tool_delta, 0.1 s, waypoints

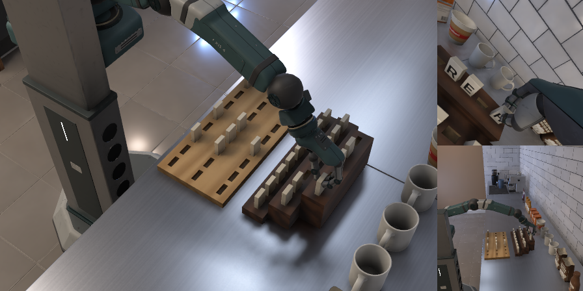R 211 1095 828, -4 99 -10, 81 -2 -59, 7, tips 15 36 124, 24 58 125, 7 58 125. Base. Camera 2099, -2 76 65, 100 2 0

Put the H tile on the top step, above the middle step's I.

R500500504500500500493t500501500i500499500m500499500 B500500500
